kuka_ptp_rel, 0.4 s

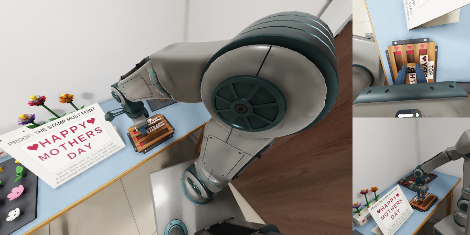R joints -22 -3 14 127 1 55 -72, 323 197 65, -1 0 -100, 96 30 -1, 23. Torso joints 327. Camera -4 129 531, 59 -18 -79, -28 -96 0

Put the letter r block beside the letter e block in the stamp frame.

PTP_REL {A1 -0.16, A2 1.06, A3 0.24, A4 1.42, A5 -0.60, A6 -2.60, A7 0.45}
GRIP(0.0)
